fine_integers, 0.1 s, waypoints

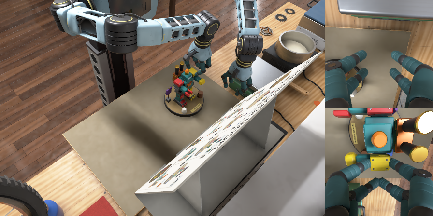R 408 87 1033, -3 -1 -100, -100 -4 3, 25, tips 19 -19 130, 19 22 131, -19 5 125, -19 -5 125. L 554 170 985, 0 0 -100, 100 5 0, 40, tips 19 28 131, 19 -28 131, -19 -28 131, -19 28 131. Base. Camera 853 -526 1796, -42 40 -81, 67 74 2
40781,8740,103331,22423,-21582,-282,2490,1868,-1868,13005,1857,2242,13111,-1857,508,12534,-1857,-497,12538,55357,17037,98477,21673,22708,-6,4034,1866,2814,13094,1857,-2840,13125,-1857,-2798,13065,-1857,2819,13127,0,0,0

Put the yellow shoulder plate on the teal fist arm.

40658,8750,103535,22469,-21613,-342,1090,1821,-1174,12758,1857,1142,12666,-1857,-42,12234,-1857,153,12238,55352,16993,98520,21681,22716,19,4048,1865,2811,13097,1857,-2825,13126,-1857,-2828,13070,-1857,2735,13067,23,-45,6
